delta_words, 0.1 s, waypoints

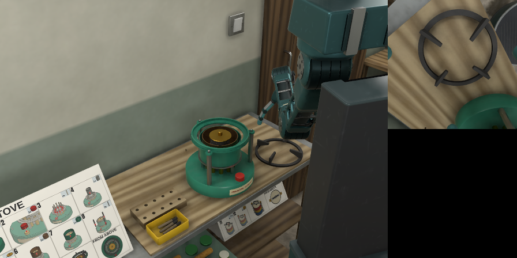R 328 848 1368, -1 100 0, -45 -1 -89, 148, tips 0 -89 150, 77 45 150, -76 44 150. Base. Camera 1008, -2 54 84, 100 3 0

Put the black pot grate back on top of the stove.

R right 13 down 81 away 9 cw 6t500500500i500500500m500500500 B500500499
